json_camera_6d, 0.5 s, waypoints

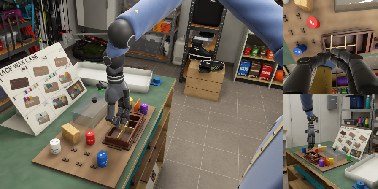R -90 106 938, 2 88 48, 49 -43 76, 0, tips 0 -11 176, 15 10 178, -15 10 178. Camera 687, 6 -86 -51
{"arm": {"position": [-0.090, 0.106, 0.938], "rotation": [-0.874, -0.218, 0.434, 0.485, -0.426, 0.764], "gripper": 0.000, "thumb": [0.000, -0.011, 0.176], "index": [0.015, 0.010, 0.178], "middle": [-0.015, 0.010, 0.178]}}

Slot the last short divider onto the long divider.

{"arm": {"position": [-0.066, 0.114, 0.960], "rotation": [-0.948, -0.124, 0.294, 0.317, -0.474, 0.821], "gripper": 0.000, "thumb": [0.000, 0.001, 0.171], "index": [0.015, 0.000, 0.173], "middle": [-0.015, 0.000, 0.173]}}
